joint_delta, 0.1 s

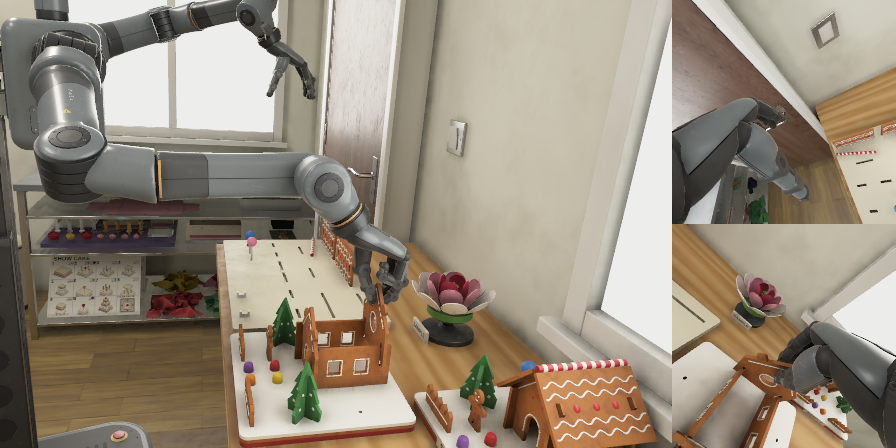R joints -11 64 14 88 63 -52 -1, 485 -648 155, 2 -4 -100, 98 -17 3, 1, tips 17 38 124, 24 56 124, 6 55 125, -14 43 56. L joints 98 54 -70 88 -104 80 -124, 606 36 428, 0 0 -100, -100 0 0, 96, tips 17 13 122, 29 -106 123, 6 -107 125, -18 -107 121. Torso joints 770. Base. Camera 28 -1312 513, 46 84 -29, 88 -46 8

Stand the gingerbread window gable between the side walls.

R502496495497496505499499t502512496i499494498m500494497r500500500 B500500500
